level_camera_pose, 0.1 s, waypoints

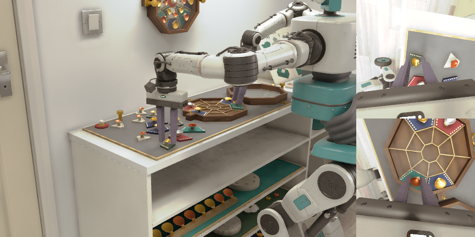R 243 492 1682, -19 98 -8, -36 0 93, 29. L -38 510 1295, 0 100 0, -89 0 46, 32. Base. Camera 550, 0 32 95, 100 1 0
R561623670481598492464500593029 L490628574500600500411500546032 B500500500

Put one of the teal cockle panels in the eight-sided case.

R561625670481598493465500594035 L490629574500600500411500546015
